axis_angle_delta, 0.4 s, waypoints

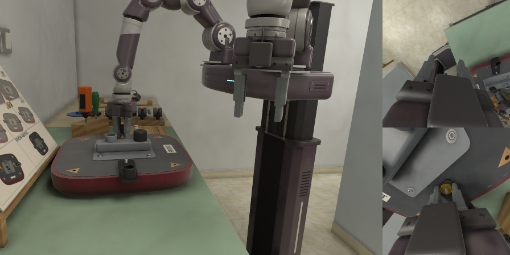R 423 -208 878, 0 0 -100, 79 -62 0, 29. L 298 404 1073, 0 0 -100, 70 -71 0, 58. Base. Camera 606 806 1156, -40 -89 -23, -92 40 4

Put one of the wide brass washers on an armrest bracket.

right position: 0.0 0.0 -0.1; gripper: 3.6
left position: 0.0 -0.1 0.0
base: 0.0 0.0 0.0
